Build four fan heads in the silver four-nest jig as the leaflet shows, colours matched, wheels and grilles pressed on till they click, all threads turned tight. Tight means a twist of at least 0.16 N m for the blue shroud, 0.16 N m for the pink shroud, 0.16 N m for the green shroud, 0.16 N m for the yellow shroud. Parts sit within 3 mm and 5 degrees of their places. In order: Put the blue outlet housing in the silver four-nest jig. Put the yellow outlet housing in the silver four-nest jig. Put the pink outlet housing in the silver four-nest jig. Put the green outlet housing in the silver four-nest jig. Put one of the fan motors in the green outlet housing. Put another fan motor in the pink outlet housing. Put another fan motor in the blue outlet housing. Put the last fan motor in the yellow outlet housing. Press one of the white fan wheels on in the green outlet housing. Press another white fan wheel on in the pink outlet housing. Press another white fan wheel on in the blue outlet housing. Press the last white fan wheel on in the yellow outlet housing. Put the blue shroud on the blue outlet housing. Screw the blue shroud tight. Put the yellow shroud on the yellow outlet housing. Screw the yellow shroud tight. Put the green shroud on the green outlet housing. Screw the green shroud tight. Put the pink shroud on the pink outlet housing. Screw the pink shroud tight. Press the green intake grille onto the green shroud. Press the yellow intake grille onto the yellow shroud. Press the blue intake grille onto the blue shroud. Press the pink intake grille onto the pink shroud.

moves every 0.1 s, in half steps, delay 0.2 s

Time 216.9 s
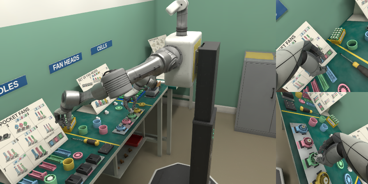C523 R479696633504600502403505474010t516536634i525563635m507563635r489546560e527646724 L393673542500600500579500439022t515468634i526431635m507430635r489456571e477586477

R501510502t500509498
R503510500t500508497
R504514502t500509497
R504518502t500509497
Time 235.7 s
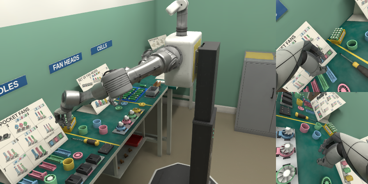C523 R454688642502600499410501457022t515532634i526570635m507570635r489544571e517630729 L393673542500600500579500439022t515468634i526431635m507430635r489456571e477586477

R481504613501510502500e541462547
R481506613501510502500e539466541
R481510613501508502500
R482516607501508502500
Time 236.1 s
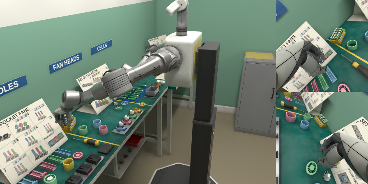C523 R449689666501600499407501464022t515532634i526570635m507570635r489544571e528622742 L393673542500600500579500439022t515468634i526431635m507430635r489456571e477586477

R483522596501508502500
R488530570501506502500
R496532541
R499520518500502500500
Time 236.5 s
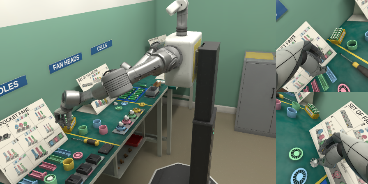C523 R445693689500600500405500469022t515532634i526570635m507570635r489544571e536617748 L393673542500600500579500439022t515468634i526431635m507430635r489456571e477586477

R502506506
hold
hold
R504512495t500502500i500499500m500499500
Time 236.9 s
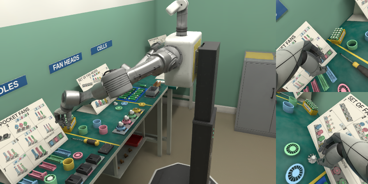C523 R444697692500600500405500470022t515532634i526570635m507570635r489544571e538619748 L393673542500600500579500439022t515468634i526431635m507430635r489456571e477586477

R505528491m499500500
R505536491t501507498i499498499m499498499r500500498
R504534492t500501500i500498500m500498500r500500501
R504532495t500502499i500499500m500499500r500500501
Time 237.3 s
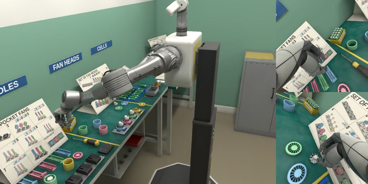C523 R445702691500600500405500470018t516534634i526568635m506569635r489544571e538623746 L393673542500600500579500439022t515468634i526431635m507430635r489456571e477586477

R505528496t500505499i500498500m500498500r500500498
R503516500t500499501i500500501m500500501r500499500
Rt499499500i499500500m501500500r500500501
Rt499496501i500501500m500500501
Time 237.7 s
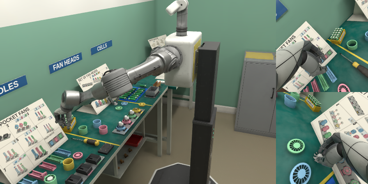C523 R445708690500600500405500470013t517538633i525567635m507567635r489544570e538627745 L393673542500600500579500439022t515468634i526431635m507430635r489456571e477586477

hold
hold
Rt500503500i500496500m500496499
Rt501505500m500494499
Ri500496500
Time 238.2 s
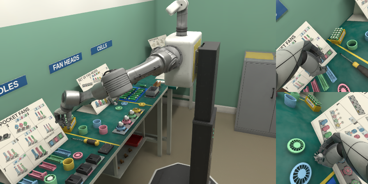C523 R445708690500600500405500470017t516534634i525568635m507567636r489544572e538627744 L393673542500600500579500439022t515468634i526431635m507430635r489456571e477586477

Rt500499500i500495500m500501500
Rt500504499i500499500m500498499r500500499
Rt501509497i499498498m500496498r500500497
Rt501508498i499499499m500497499r500500497
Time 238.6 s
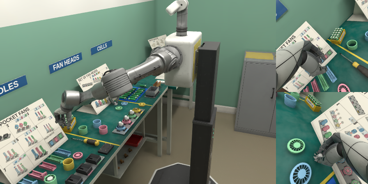C523 R445708690500600500405500470013t516535635i526563636m507565635r489544572e538627744 L393673542500600500579500439022t515468634i526431635m507430635r489456571e477586477

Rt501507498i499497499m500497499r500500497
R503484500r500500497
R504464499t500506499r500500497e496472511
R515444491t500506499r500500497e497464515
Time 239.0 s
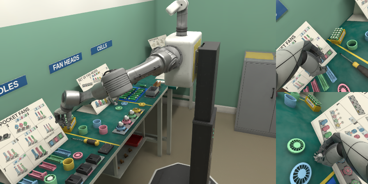C523 R445708690500600500405500470011t516537634i525564635m507564635r489544568e538627744 L393673542500600500579500439022t515468634i526431635m507430635r489456571e477586477

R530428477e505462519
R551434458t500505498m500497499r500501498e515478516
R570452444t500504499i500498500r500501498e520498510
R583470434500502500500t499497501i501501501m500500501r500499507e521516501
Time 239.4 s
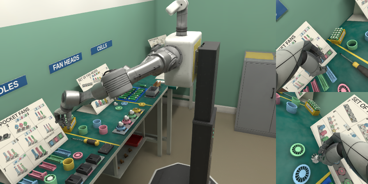C523 R448697687500600500405500470003t517542633i525561635m507561634r489544565e539621748 L393673542500600500579500439022t515468634i526431635m507430635r489456571e477586477

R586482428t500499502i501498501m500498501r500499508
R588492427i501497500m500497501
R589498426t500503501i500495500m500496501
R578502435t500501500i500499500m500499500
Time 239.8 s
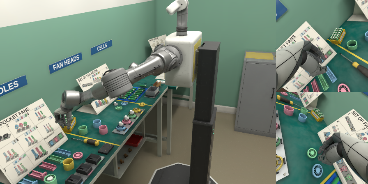C523 R464690673499600500404499471002t517542634i526561635m507560635r490543570e544624749 L393673542500600500579500439022t515468634i526431635m507430635r489456571e477586477

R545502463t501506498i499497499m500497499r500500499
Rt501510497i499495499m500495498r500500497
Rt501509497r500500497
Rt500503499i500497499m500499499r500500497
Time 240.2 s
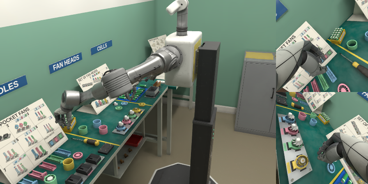C523 R479689660499600500404499471000t518545634i526557635m507556635r489544571e548633745 L393673542500600500579500439022t515468634i526431635m507430635r489456571e477586477

R496500508500502500500t500502499i499499499m500501499
R480502523t499497500i500503500m500505500r500500501
R458504540500506500500t498491500i501508500m500510501r500500503
R438504558500510500500t498489501i501511501m500511501r500500504
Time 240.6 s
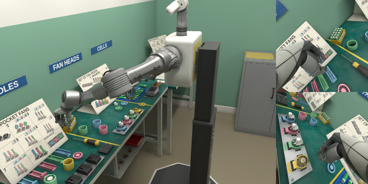C523 R478690662500600500404500472000t518546634i526557635m507556634r489544567e548632746 L393673542500600500579500439022t515468634i526431635m507430635r489456571e477586477

R427506569500510500500i500508500e483468511
R422506573498510501500t499496500e479468509
R422506573500512503500e478474504
R424508571501512502500e476482498
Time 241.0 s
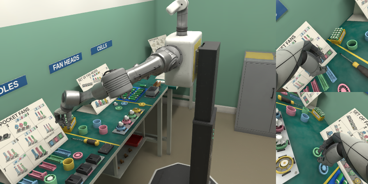C523 R466691672501600500403501477015t516536635i526567636m507567635r489544571e545628747 L393673542500600500579500439022t515468634i526431635m507430635r489456571e477586477

R433514564501510502500
R453524547501506502500
R475526527500504500500
R493514510
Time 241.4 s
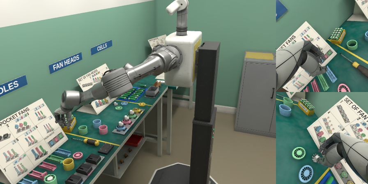C523 R449694688501600500401501485017t516534634i526567635m507567635r489544572e540623747 L393673542500600500579500439022t515468634i526431635m507430635r489456571e477586477

R501502502500502503500
hold
hold
R504514495
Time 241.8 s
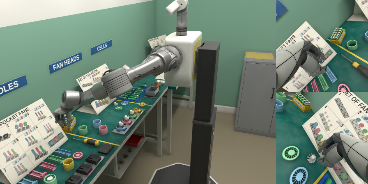C523 R445697691500600500401500487017t516534634i526567635m507567635r489544572e540625746 L393673542500600500579500439022t515468634i526431635m507430635r489456571e477586477

R504528489
R505534486
R504534489
R504532492
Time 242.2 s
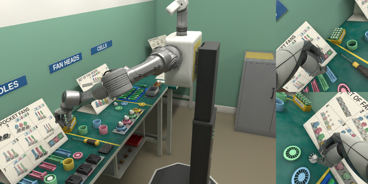C523 R445701690500600500401500487017t516534634i526567635m507567635r489544572e540628745 L393673542500600500579500439022t515468634i526431635m507430635r489456571e477586477

R503528498
R503516500
hold
hold
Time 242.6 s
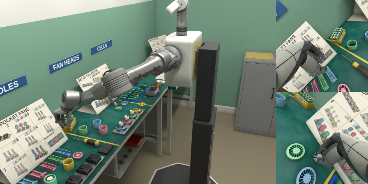C523 R445708688500600500401500487017t516534634i526567635m507567635r489544572e540633742 L393673542500600500579500439022t515468634i526431635m507430635r489456571e477586477

Rt500502500i500498500m500498500
R503500500t501505500i500495500m500495500
Ri500497500
Rt500499500i499500500m500498500
Rt500505499i499497499m499498499r500500499
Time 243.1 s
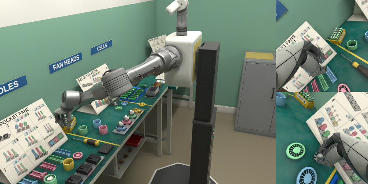C523 R445708688500600500401500487013t516536635i526566636m507565636r489544572e540634742 L393673542500600500579500439022t515468634i526431635m507430635r489456571e477586477

Rt501509497i499495498m499497498r500500497
R504496502t501510497m500496498
R506476501t501510497i499494498r500500497
R511452494500498500500t500507498i500497499r500500497e492468516
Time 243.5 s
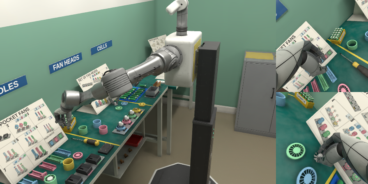C523 R446708688500600500401500487011t516538634i526564635m507565635r489544569e540634742 L393673542500600500579500439022t515468634i526431635m507430635r489456571e477586477

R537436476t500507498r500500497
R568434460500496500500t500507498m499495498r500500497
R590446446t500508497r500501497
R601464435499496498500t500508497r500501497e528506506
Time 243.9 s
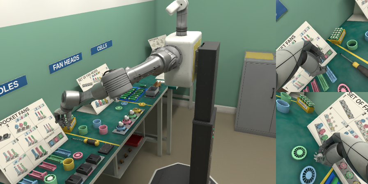C523 R451698684500600500401500486011t516537634i526564635m507564635r489544566e541629745 L393673542500600500579500439022t515468634i526431635m507430635r489456571e477586477

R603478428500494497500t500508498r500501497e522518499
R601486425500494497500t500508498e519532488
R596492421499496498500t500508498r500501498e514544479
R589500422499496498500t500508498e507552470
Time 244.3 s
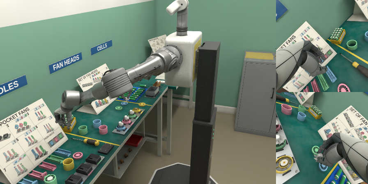C523 R472691670499600500402499483010t516538634i526564635m506564635r489545562e548630747 L393673542500600500579500439022t515468634i526431635m507430635r489456571e477586477

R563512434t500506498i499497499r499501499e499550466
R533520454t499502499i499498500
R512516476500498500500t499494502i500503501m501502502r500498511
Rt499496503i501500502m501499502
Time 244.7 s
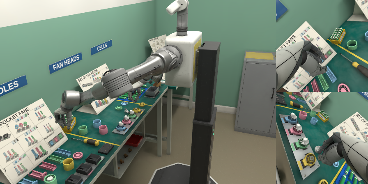C523 R487692655500600500402500481000t518545632i525561634m506560633r489546560e551641741 L393673542500600500579500439022t515468634i526431635m507430635r489456571e477586477

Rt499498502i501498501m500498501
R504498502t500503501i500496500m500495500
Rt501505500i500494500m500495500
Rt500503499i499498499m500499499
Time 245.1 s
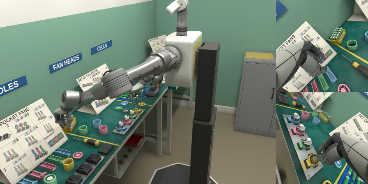C523 R488693653500600500402500480000t517542634i526559635m507558635r489544571e551644739 L393673542500600500579500439022t515468634i526431635m507430635r489456571e477586477

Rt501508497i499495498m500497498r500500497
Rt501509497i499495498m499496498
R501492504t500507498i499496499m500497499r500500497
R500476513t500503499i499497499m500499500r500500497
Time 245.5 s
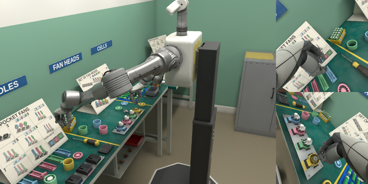C523 R488693653500600500402500480000t518546634i525557635m507555634r489544570e551644739 L393673542500600500579500439022t515468634i526431635m507430635r489456571e477586477

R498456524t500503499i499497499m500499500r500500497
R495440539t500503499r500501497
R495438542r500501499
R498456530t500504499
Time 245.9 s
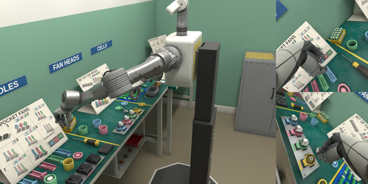C523 R487687656500600500402500480000t518546634i525556635m507555635r489544566e551640741 L393673542500600500579500439022t515468634i526431635m507430635r489456571e477586477

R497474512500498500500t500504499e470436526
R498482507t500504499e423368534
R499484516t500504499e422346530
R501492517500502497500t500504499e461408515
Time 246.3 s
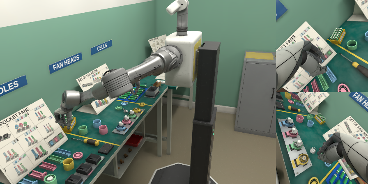C523 R486678662499600500402499479000t518546634i525556635m507555635r489545565e543620750 L393673542500600500580500439022t515468634i526431635m507430635r489456571e477586477

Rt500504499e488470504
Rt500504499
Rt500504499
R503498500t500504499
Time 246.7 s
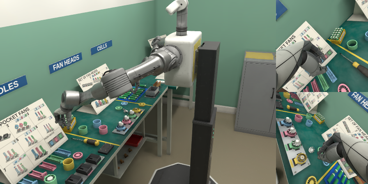C523 R486677664500600500402500480000t518546634i525556635m507555635r489545565e539609752 L393673542500600500579500439022t515468634i526431635m507430635r489456571e477586477

hold
R500504500500498503500t500502499i500499500m500501500
R494514499496496508500t498491500i501509501m500511501r500499503
R485526497491492512500t496479500i501516501m500522501r500499505
